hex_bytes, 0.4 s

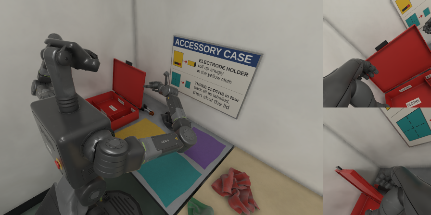R -66 458 960, -91 19 36, 39 18 90, 68, tips 15 6 124, 21 89 126, 4 88 125, -12 88 122, -28 90 109. L -438 355 999, 20 96 22, -64 29 -71, 75, tips 15 -2 125, 21 -92 126, 4 -92 125, -12 -92 121, -28 -94 107. Base. Camera 1559, 3 55 83, 100 -5 0

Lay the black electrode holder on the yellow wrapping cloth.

7F78C38978A2A527C468F8018667FE7FF7CE8038017E48008017E78007FE7E87FF83D7B57578817F08054DD80179D80280082B80080182E80080181780080C8097FD800800800
